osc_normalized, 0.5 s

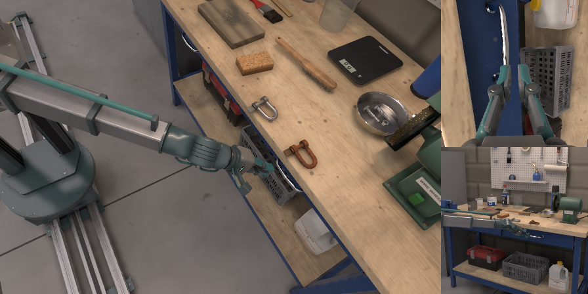R 672 717 66, 36 75 -56, -1 -59 -81, 10. Base. Camera 887 374 802, -41 30 -86, 50 86 7

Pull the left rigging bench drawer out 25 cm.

[-0.855, -0.009, 0.038, -0.009, 0.194, 0.270, 0.29, -0.001, 0.000, -0.001]
